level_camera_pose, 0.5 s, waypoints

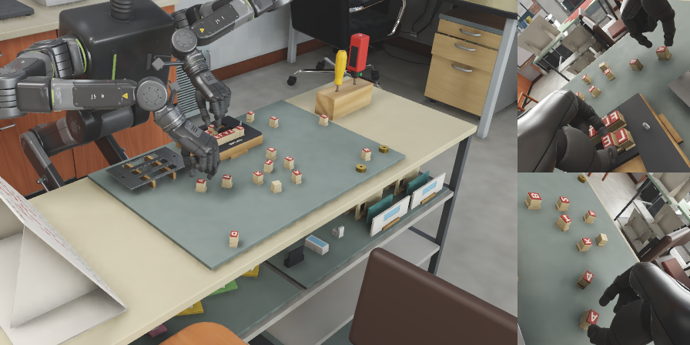R -101 733 1189, 1 100 0, 98 0 -19, 15, tips 15 25 125, 15 68 125, 7 44 74, -10 40 66, -22 39 59. L -89 716 1402, 10 99 -11, -70 15 70, 5, tips 15 -33 124, 15 -62 125, 7 -45 63, -11 -43 56, -22 -42 51. Base. Camera 793, 2 52 85, 100 -4 0
R475683547501600500598500481015t500500500i500500500m500500500r500500500l500500500 L478679601510599489430515570005t500500500i500500500m500500500r500500500l500500500 B500500500

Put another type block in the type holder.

R475683547500600500598500481016m500500499l501501499 L477680600506600494429508570000t501486496i502513496
